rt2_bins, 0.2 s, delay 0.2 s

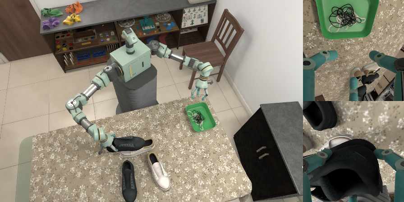R 440 -511 195, 8 17 -98, -100 -3 -9, 90, tips 0 -55 147, 45 25 146, -47 26 147. L 582 218 289, 24 -37 -90, 96 20 18, 70, tips 0 43 146, 37 -21 147, -37 -21 147. Base. Camera 994 -568 1564, -41 32 -85, 64 77 -1

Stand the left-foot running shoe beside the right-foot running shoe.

0 148 137 129 128 127 90 120 128 128 128 128 128 128 128 128 128 128 128 128 128 128 128 129 128 128 128 128 128 128 128 128 128 128 128 128
